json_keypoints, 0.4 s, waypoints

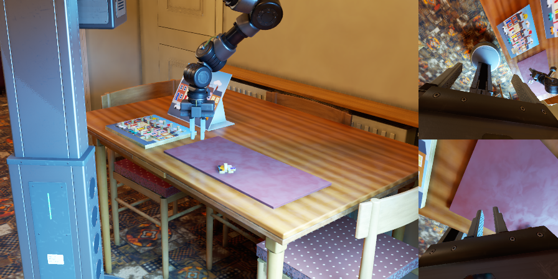R 211 -384 846, -1 0 -100, -5 -100 0, 22. L 316 27 1257, 0 0 -100, 0 -100 0, 110. Base. Camera -1392 -494 1420, 94 4 -34, 5 -100 1
{"right": {"points": [211.4, -383.5, 966.3, 211.9, -362.5, 846.3, 209.6, -404.5, 846.3]}, "left": {"points": [316.1, 27.4, 1376.9, 316.0, -37.6, 1256.9, 316.0, 92.4, 1256.8]}, "base": [0.0, 0.0, 0.000]}

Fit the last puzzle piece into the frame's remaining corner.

{"right": {"points": [69.4, -479.6, 957.7, 69.9, -458.5, 837.8, 67.6, -500.5, 837.7]}, "left": {"points": [315.7, 27.4, 1376.9, 315.8, -37.6, 1256.9, 315.7, 92.4, 1256.9]}, "base": [0.1, -0.2, 0.000]}
